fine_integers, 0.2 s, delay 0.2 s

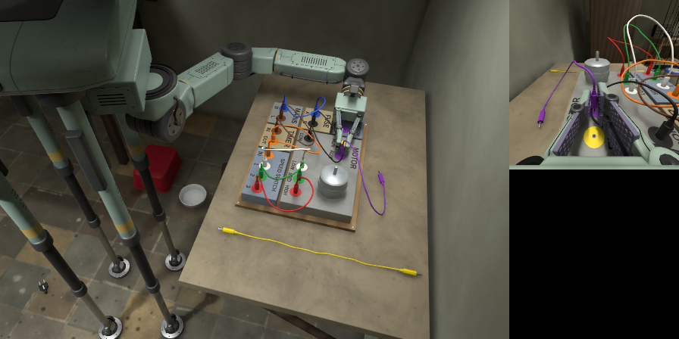R 703 -20 86, -33 -92 -22, -94 34 0, 11. Base. Camera 405 -749 845, 5 65 -76, 100 -8 0
70298,-1975,8606,10831,-15416,8615,1067,0,0,0

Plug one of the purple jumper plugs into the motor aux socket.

70435,-1795,7191,10872,-15448,8604,0,-5,2,0
